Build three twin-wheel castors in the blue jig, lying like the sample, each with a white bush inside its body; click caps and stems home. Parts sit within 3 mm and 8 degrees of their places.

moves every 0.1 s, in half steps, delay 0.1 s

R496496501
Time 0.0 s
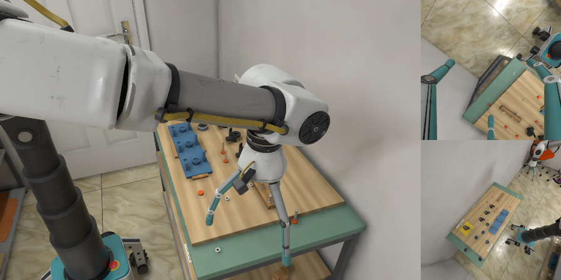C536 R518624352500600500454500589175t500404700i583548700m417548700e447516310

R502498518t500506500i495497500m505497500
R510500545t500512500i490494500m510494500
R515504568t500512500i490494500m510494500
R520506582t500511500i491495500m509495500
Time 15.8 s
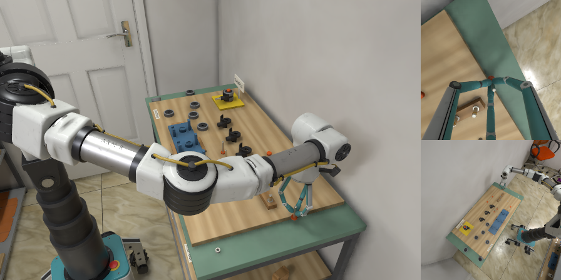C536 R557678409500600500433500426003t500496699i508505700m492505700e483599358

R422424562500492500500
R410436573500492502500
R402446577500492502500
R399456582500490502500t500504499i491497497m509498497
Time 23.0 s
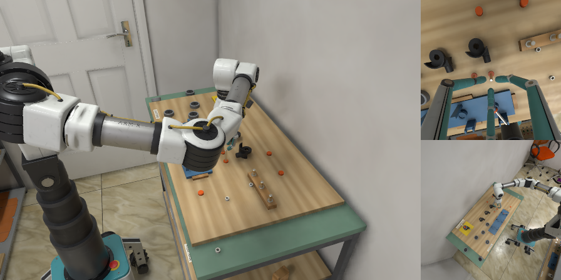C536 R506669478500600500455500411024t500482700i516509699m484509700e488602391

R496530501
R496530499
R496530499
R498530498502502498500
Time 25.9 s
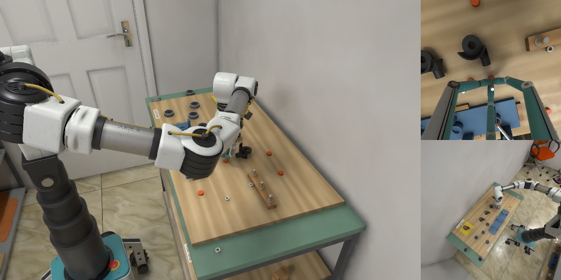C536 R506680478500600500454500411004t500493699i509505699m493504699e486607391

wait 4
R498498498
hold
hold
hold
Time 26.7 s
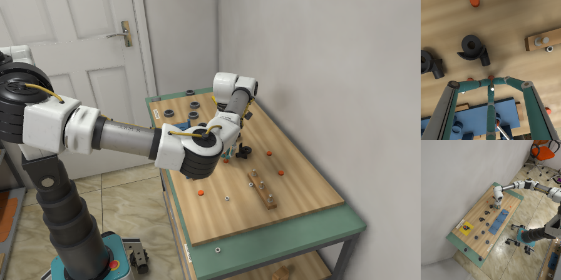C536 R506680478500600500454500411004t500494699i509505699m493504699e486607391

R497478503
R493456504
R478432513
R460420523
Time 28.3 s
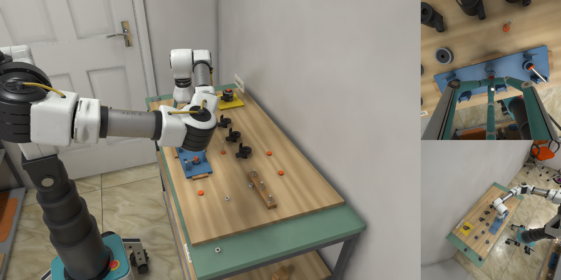C536 R469669501501600500454500411004t500493699i509505699m493504699e483606414

hold
Rt500503499i494498498m505497498
hold
hold
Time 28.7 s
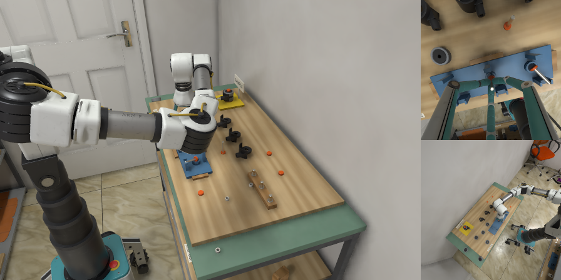C536 R469671501500600500454500411004t500493699i509505699m493504699e483607413

R498498502
R499500504
R499502504
R498506502
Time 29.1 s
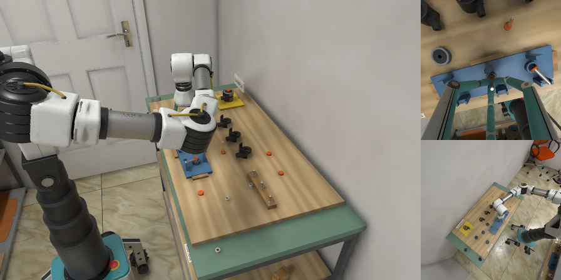C536 R469671501500600500454500411004t500493699i509505699m493504699e483607413

R498510500
R498510500
R498510500
R498510500
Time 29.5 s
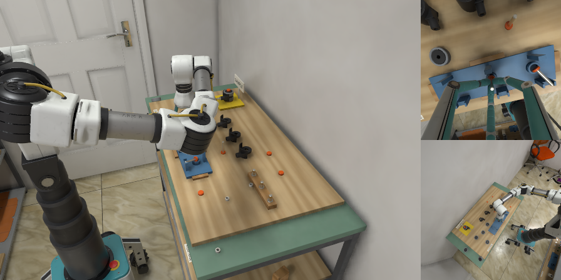C536 R470673501500600500454500411004t500493699i509505699m493504699e482608414

hold
hold
hold
Rt500502499i495498498m504498498
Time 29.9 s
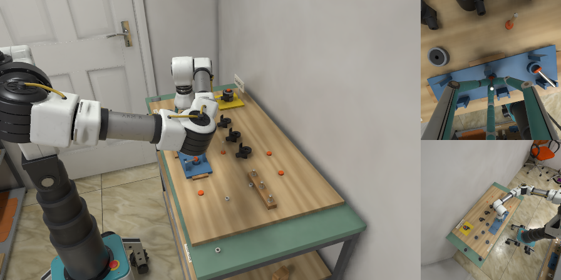C536 R470675501500600500454500411004t500493699i509505699m493504699e482609413

Rt500501500i498499500m501499500
Rt500499500i501500500m499500500
Rt500499500i501501500m499501500
Rt500498500i502501500m499501500
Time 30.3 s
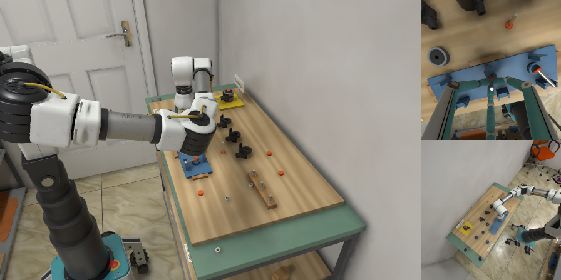C536 R470675501500600500454500411007t500492700i510506700m492505700e482609413

Rt500497500i502501500m498501500
Rt500493500i505503500m495503500
Rt500492500i506503500m494504500
Ri504502500m495503500
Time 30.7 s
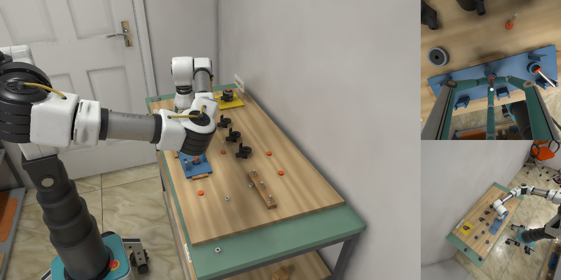C536 R470675501500600500454500411017t500486700i514508699m488507700e482609413

hold
Rt500499500
hold
R496496501
R496480501
R498458500
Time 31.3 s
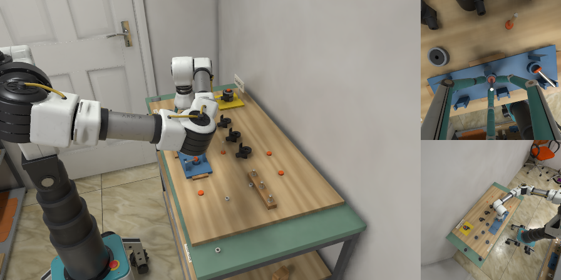C536 R470675501500600500454500411024t500482700i516509700m484509700e482609413

R510436498
R527424492
R560438485
R591460476
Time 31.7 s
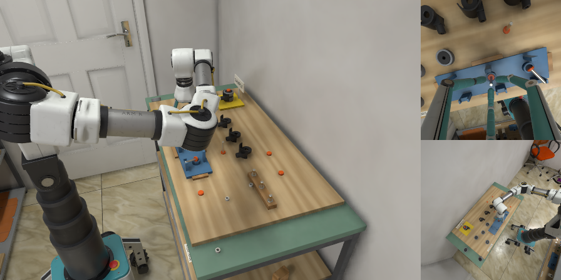C536 R471665501500600501454501411024t500482700i516509700m484509700e484604413

R610486469
R618500468
R610514469
R596524472
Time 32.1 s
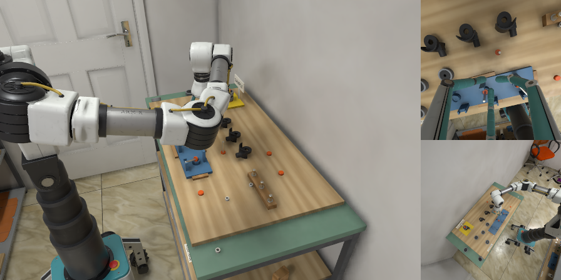C536 R489661496500600500454500411024t500482700i516509700m484509700e486599407

R566534481
R539538489
R514526497
hold
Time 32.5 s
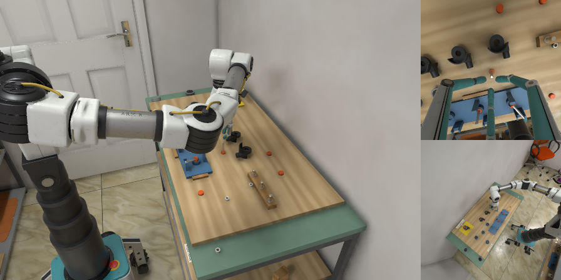C536 R503667492500600500454500411024t500482700i516509700m484509700e487600405

R498500500
hold
hold
R496508501
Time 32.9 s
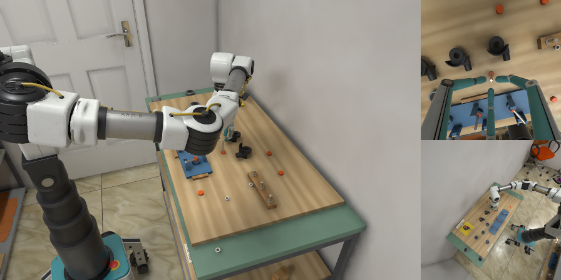C536 R504668492500600500454500411024t500482700i516509700m484509700e487601404

R496520501
R496528501
R498530500
R498530498e494522501
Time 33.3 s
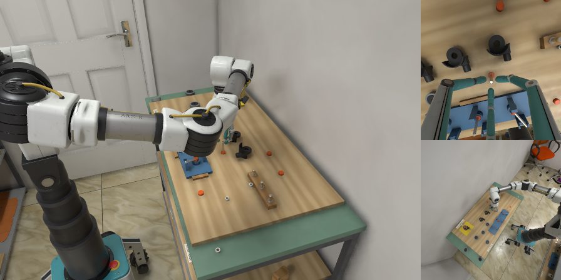C536 R504672492500600500454500411024t500482700i516509700m484509700e486602404

R498530498498498500500
R496530499
R496528501
R498520498
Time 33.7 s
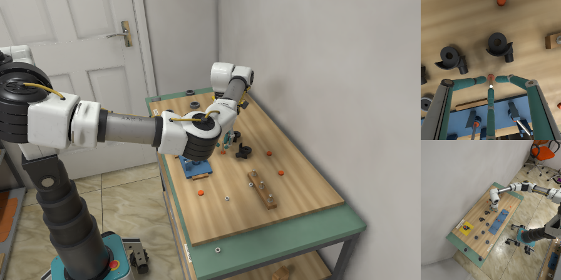C536 R504678492500600499455499411024t500482700i516509700m484509700e485605405

R498508500
hold
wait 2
Rt500505500i496497500m505497500
hold
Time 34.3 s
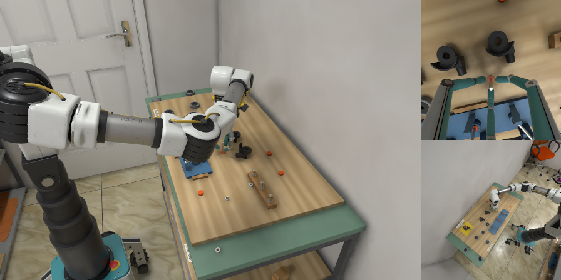C536 R504680492500600499455499411024t500482700i516509700m484509700e485607405

Rt500505500i496498500m505497500
Rt500505500i495498500m505497500
Rt500505500i496498500m505497500
Rt500505500i496497500m505497500
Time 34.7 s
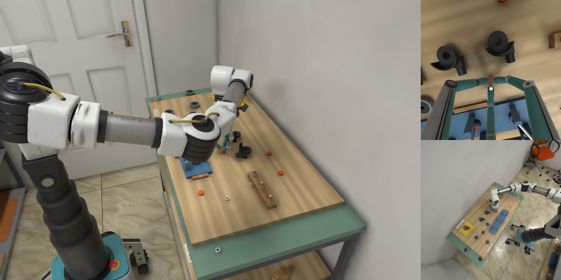C536 R504680492500600499455499411011t500489700i511506700m491506700e485607405

Rt500502500i496497500m505497500
Rt500503499i496498499m504497498
Rt500506497i492496496m508495496
hold
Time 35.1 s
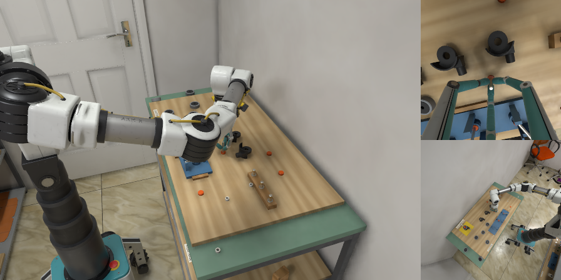C536 R504680492500600499455499411005t500491700i508505700m493504700e485606405

R498498500i493496497
Rm507496497
hold
hold
R496478501
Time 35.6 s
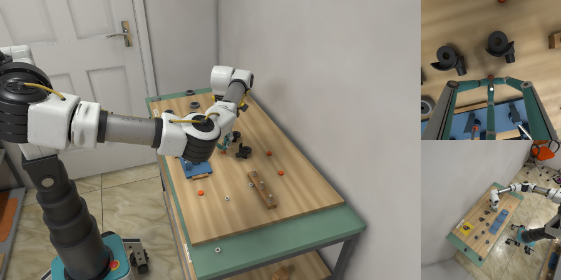C536 R504680492500600499455499411004t500492699i508505699m494503700e485607405

R493456504
R479432517
R460422533
R436424553500500500500
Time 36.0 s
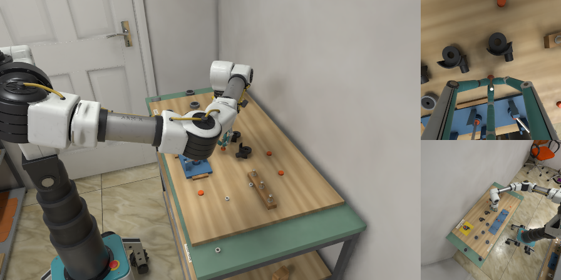C536 R503674492500600500455500411004t500492699i508505699m494503700e486604405

R419434567
R406450576
R403460581
R399474582
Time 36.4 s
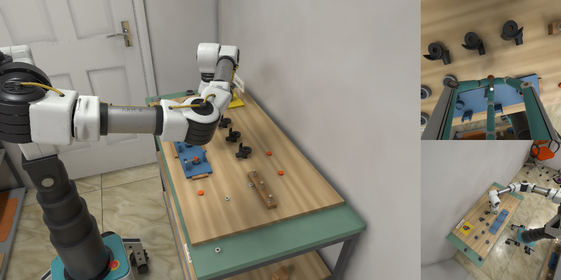C536 R491662503500600500455500411004t500492699i508505699m494503700e485599415

R399482582t500505499i493495497m508497497
R398494584
R401506581
R417528570
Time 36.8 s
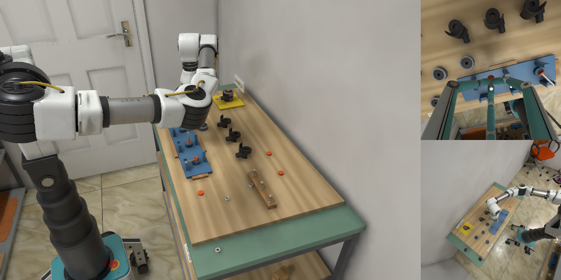C536 R473659518500600499455499411004t500492699i508505699m494504700e479598430

R436550553e462532549
R461560529
R480554513
R495534503
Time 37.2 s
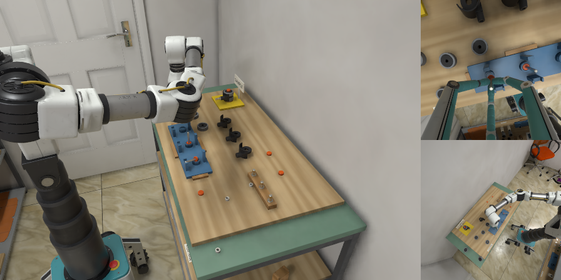C536 R461667528500600499455499411004t500492700i508505699m494504700e472602440

hold
hold
hold
hold
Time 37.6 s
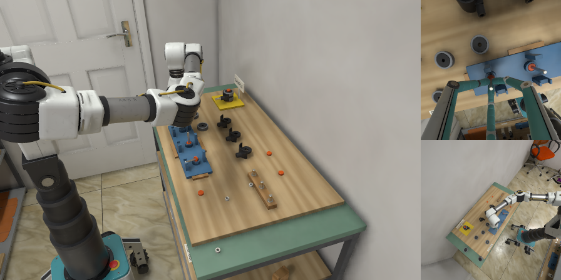C536 R460671528500600500455500411004t500492700i508505699m494504700e471604440

hold
R496500501502502500500
R496504501
R496508501
R496510501
R498510500
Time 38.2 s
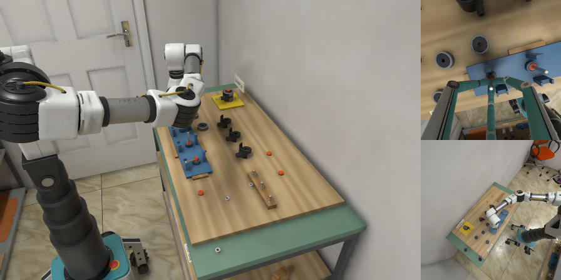C536 R460672528500600500454500411004t500492700i508505699m494504700e472605440

R498510500i493496497m507495496
R498510500
R498508500
hold
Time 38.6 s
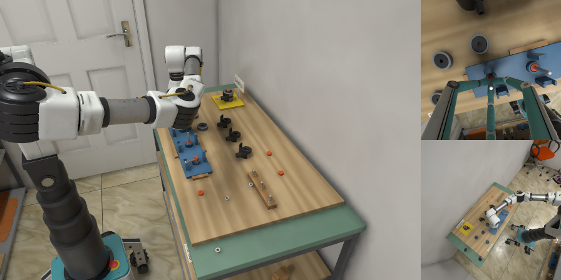C536 R460674528500600500454500411004t500492700i508505699m494503699e471606440

hold
Rm507497497
hold
hold
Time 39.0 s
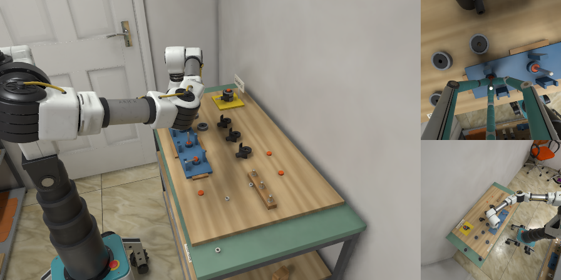C536 R460675528500600500454500411004t500492700i508505699m494504699e471606440

Rt500503499i496498499m504498499
Rt500499500i500499500m500499500
Ri501500500m499500500
Rt500498500i502501500m499501500
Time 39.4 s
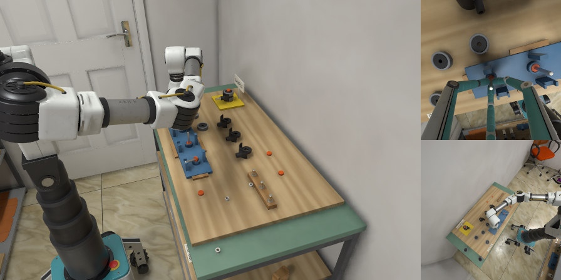C536 R460675528500600500454500411006t500491700i509505700m493504700e471606440

Rt500498500i502501500m498501500
Rt500497500i502501500m498501500
Rt500492500i506504500m493504500
Ri505503500
Rt500496500m495503500
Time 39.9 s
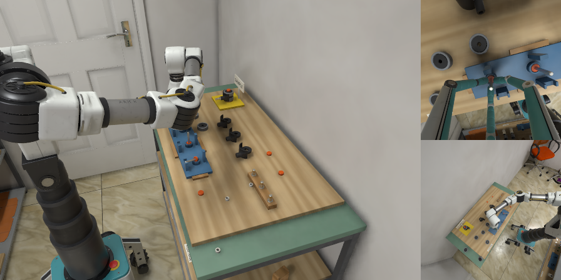C536 R460675528500600500454500411015t500485700i513507700m489506700e471606440

hold
hold
hold
R496488501
R496468501
